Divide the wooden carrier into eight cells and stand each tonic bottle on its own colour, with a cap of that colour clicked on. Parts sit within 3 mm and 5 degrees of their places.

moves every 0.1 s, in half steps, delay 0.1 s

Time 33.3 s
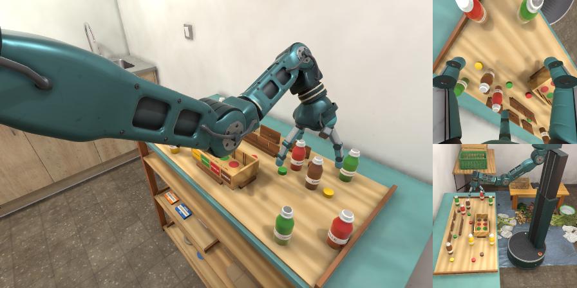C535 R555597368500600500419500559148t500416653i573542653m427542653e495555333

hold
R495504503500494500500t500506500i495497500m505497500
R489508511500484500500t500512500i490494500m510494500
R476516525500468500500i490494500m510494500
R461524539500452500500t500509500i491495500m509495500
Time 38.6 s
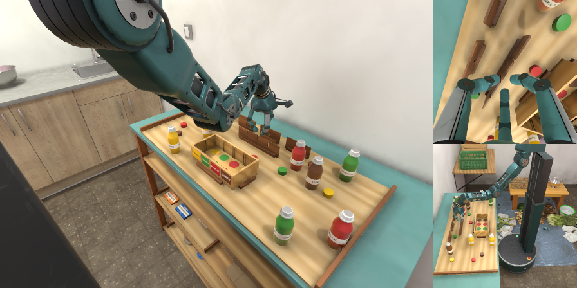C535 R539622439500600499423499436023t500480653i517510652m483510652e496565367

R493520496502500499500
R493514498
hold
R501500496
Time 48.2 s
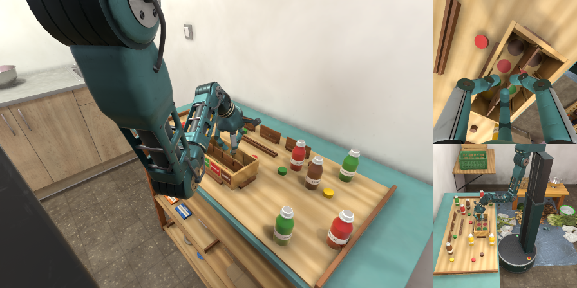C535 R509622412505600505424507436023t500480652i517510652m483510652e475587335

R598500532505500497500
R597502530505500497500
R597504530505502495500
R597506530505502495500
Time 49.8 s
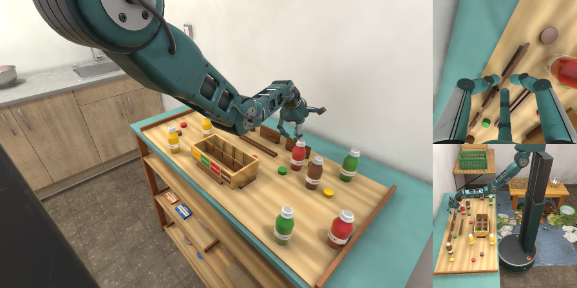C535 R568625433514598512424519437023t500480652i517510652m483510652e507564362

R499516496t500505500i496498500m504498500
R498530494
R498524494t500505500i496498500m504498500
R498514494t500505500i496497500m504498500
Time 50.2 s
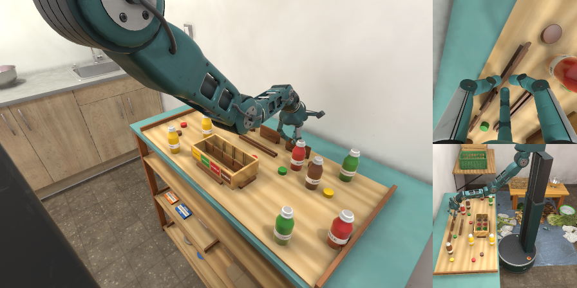C535 R568630433514598512424518437016t500484652i514508652m486508652e507564362

Rt500505500i496497500m504498500
Rt500505500i496497500m504498500
Rt500500499i495497500m504497500
Rt500499500i495497500m505497500
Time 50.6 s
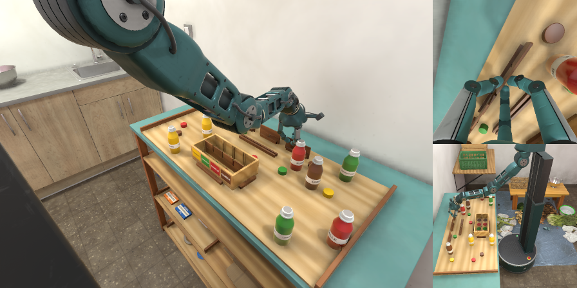C535 R568631433514598512425519437008t500488653i511506653m489506653e507563362

Rt500500499i494497499m505497499
Ri495497499m505497499
Rt500507497i492495495m507496496
Rt500513494i486492490m513492491
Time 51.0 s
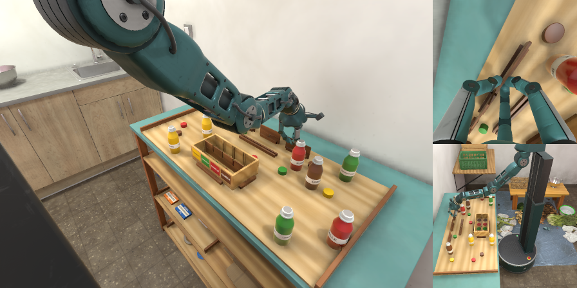C535 R568631433514598512424519437004t500486653i507504654m493504653e507563362

R501496496t500517491i481489485m518489486
R501494496
R501482496t500517491i481489487m518490487
R500468494502502499500
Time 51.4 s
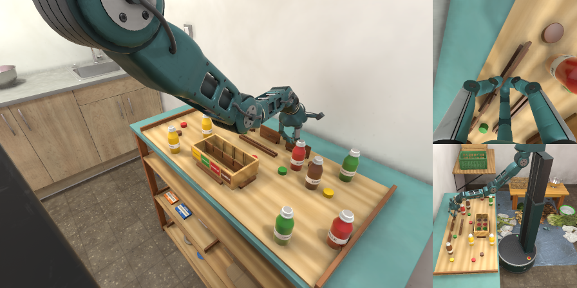C535 R568630433514598512424518437001t500487653i506503652m494503652e507563362

R501444489499510498500
R501422481496520499500
R499412471492536502500
R498410463491548505500
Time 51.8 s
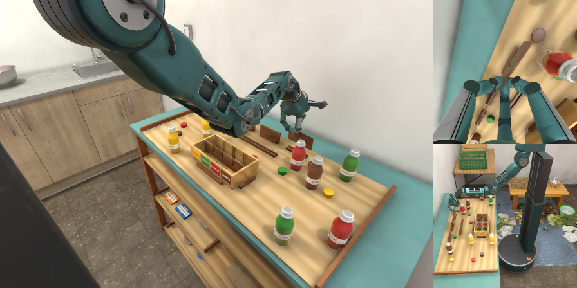C535 R568614430516599507416517449000t500488652i506503652m494503652e505565362

R501412458489554505500
R500422454489558505500
R500442454489560507500
R501464456489558507500
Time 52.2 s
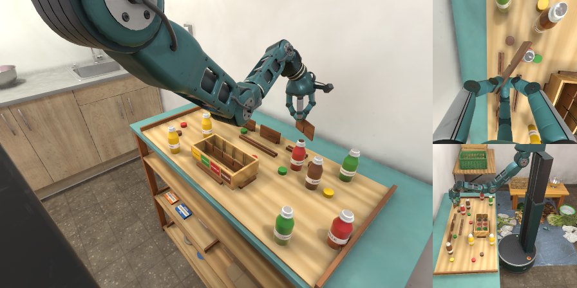C535 R568598421512599495401511488000t500488652i506503652m494503652e507559368

R502480462489548507500
R502490470493536506500
R501496481497520503500
hold
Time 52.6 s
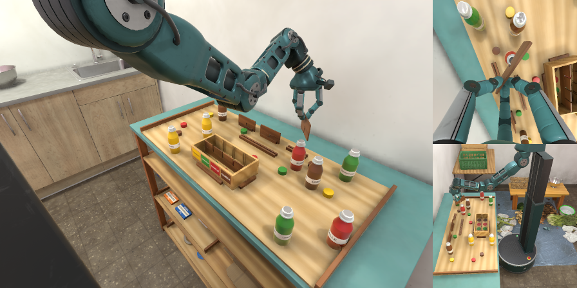C535 R568595416506599488401508514000t500488652i506503652m494503652e510554370

hold
hold
B498500498
B491500492
B480500484
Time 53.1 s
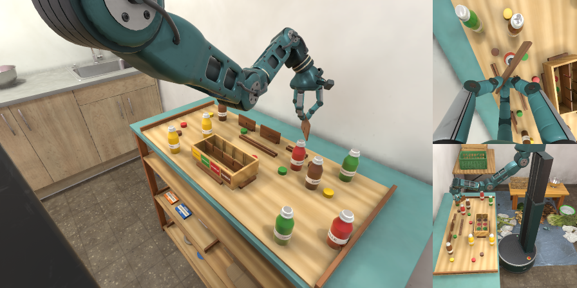C535 R568595415506599487401508515000t500488652i506503652m494503652e510553371

B470501475
R495494483 B461501468
B452502460
R494498500 B445502455
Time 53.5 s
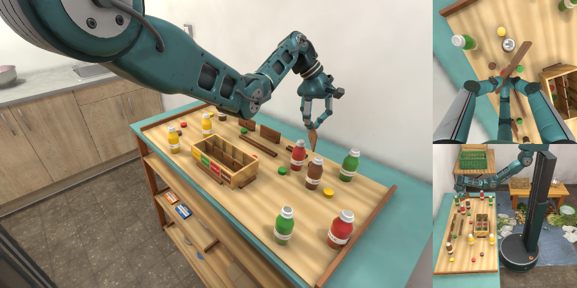C535 R570595397505599487403507522000t500488652i506503652m494503652e508552358

B440503452
B437503449
B434503447
B433503446
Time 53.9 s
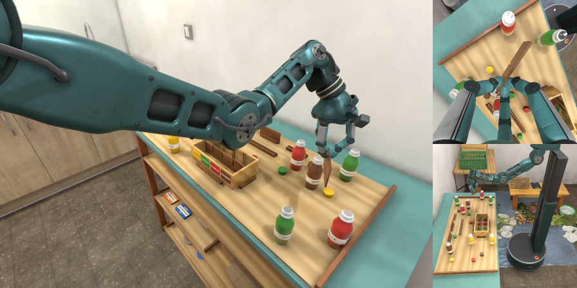C535 R566594360503599486407508536000t500488652i506503652m494503652e500552330

R501500489 B434503446
B437503448
B441503451
B447502456
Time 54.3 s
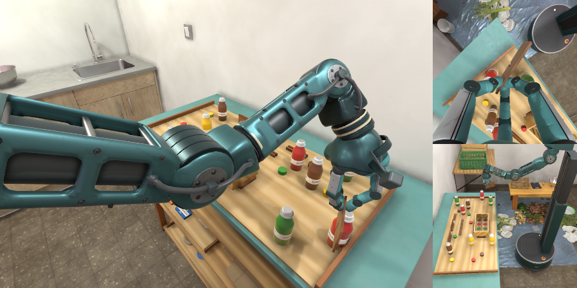C535 R556594317501599487414507551000t500488652i506503652m494503652e486552300

B454502463
B462502469
R504504501 B471501477
B481501487
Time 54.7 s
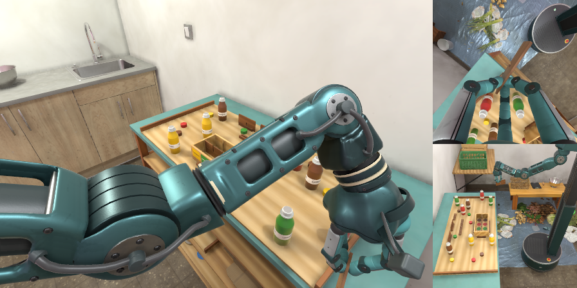C535 R544594289499599486421508561000t500488652i506503652m494503652e473552280

R511508503 B492501495
B499501503
B501501515
B500501528
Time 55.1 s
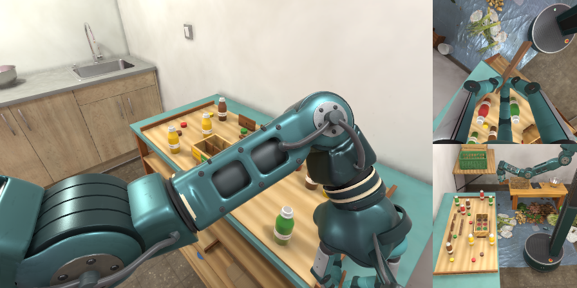C535 R539593285499599486422508562000t500488652i506503652m494503652e470551276

R509506495 B500500541
B500500553
B500500562
R491500513 B500500569
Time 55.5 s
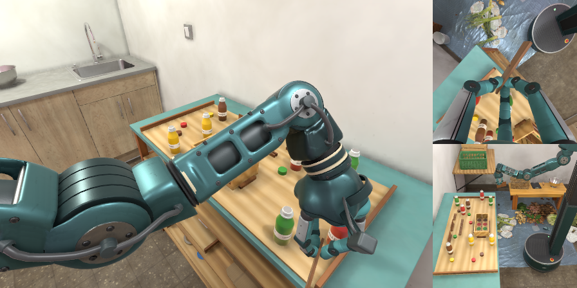C535 R536595302500599487415507553000t500488652i506503652m494503652e465551286

B500501573
R492500508 B500501575
B499501574
B499501570
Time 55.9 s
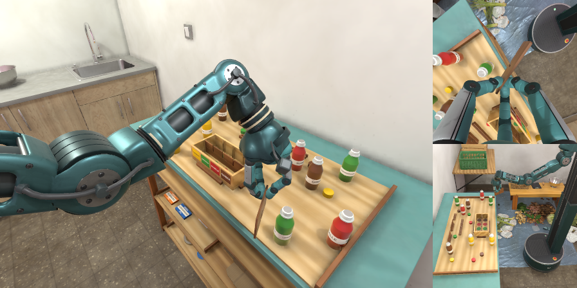C535 R517594335504599486406508533000t500488652i506503652m494503652e452552303

B500501564
B500501556
R501502498 B499501546
B499501535
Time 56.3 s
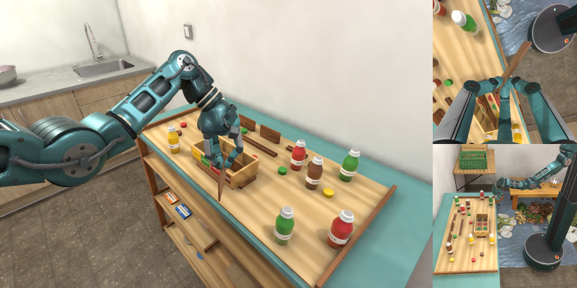C535 R494595361506599487401508512000t500488652i506503652m494503652e436552316

B500501522
R508498483 B501501509
B506501500
R510498485 B517501498
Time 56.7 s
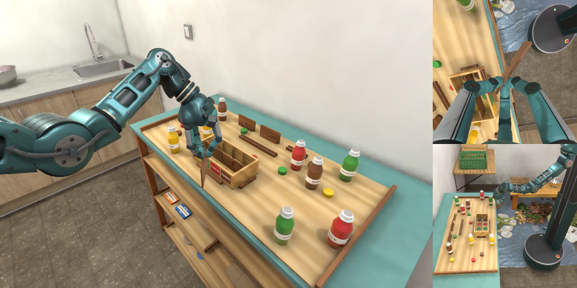C535 R486595368507599487401508506000t500488652i506503652m494503652e433553317

B531501496
B543500491
B552499490
B559499491
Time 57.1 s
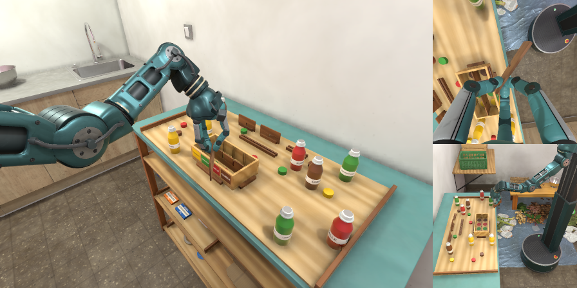C535 R492593375507599489400508505000t500488652i506503652m494503652e438552329

B562499493
B563499494
B561499494
B555499495
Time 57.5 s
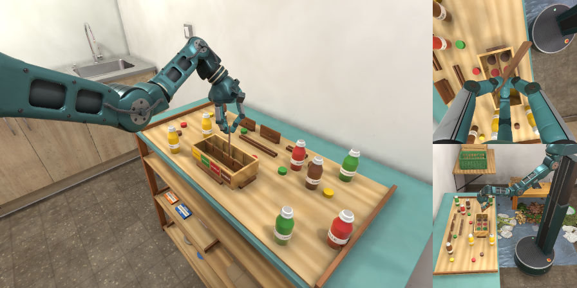C535 R507595405507599487401508506000t500488652i506503652m494503652e456552357

B547498495
B538498496
B527499499
B513499502
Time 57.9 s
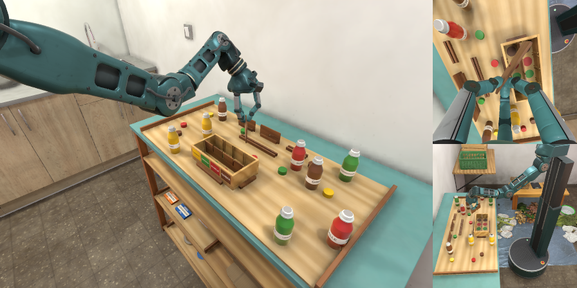C535 R521595418506599488401507507000t500488652i506503652m494503652e466553370

hold
hold
hold
hold
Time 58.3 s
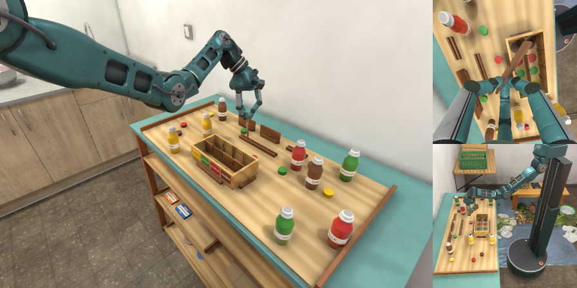C535 R520595421507599487401508507000t500488652i506503652m494503652e466553371

hold
hold
hold
hold
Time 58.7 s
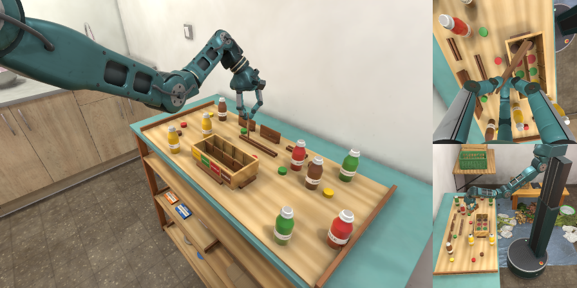C535 R521595420507599488401508507000t500488652i506503652m494503652e466553371

hold
R501500489500502500500 B500500500
R500508484500514500500
R494516479500524500500
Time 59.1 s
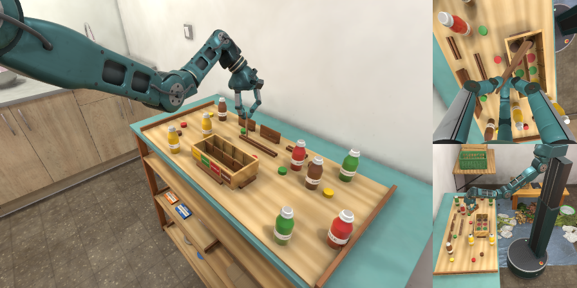C535 R520594421507599487401508508000t500488652i506503652m494503652e466553371

R484528465500524500500
R477536452500524500500
R480536456500538500500
R487532468500556500500
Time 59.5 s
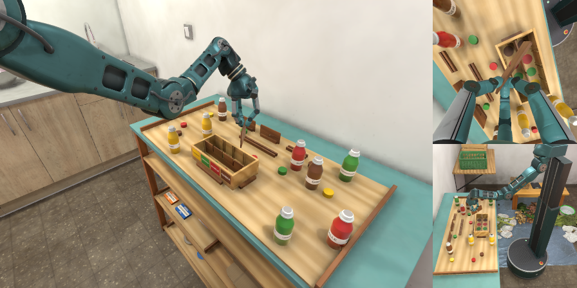C535 R516601413504599486405508529000t500488652i506503652m494503652e464558368

R493534475501564502500
R496534478501562502500
R495530481500550500500
R494524485500536500500
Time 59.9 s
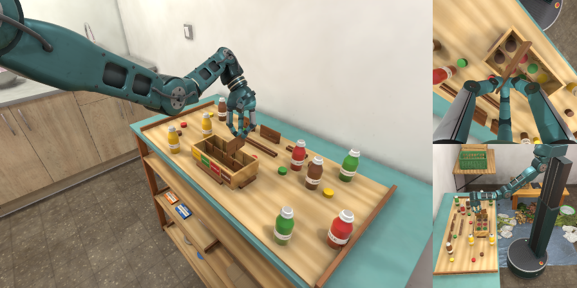C535 R515608408498599486427508568000t500488652i506503652m494503652e468552371

R495514489500520500500
hold
hold
hold
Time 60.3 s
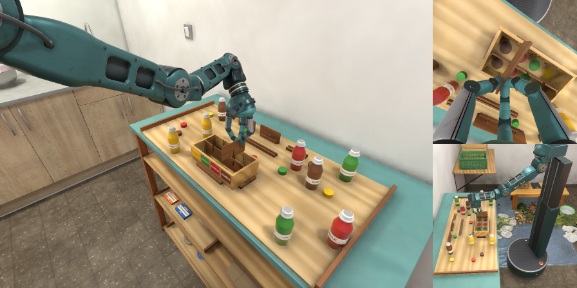C535 R514611407496599486436508577000t500488652i506503652m494503652e469550372

R499506496
R499510496
R498508494501498502500
R498502494
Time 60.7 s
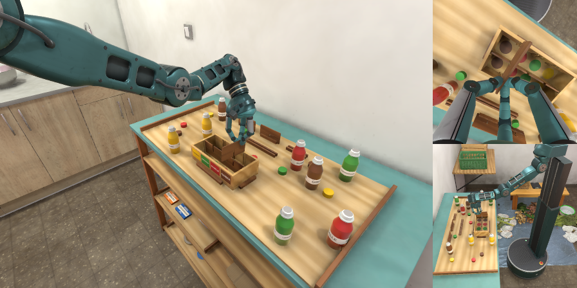C535 R514612408496599486436508576000t500488652i506503652m494503652e469549372

hold
hold
R498506492501500498500
R498512492
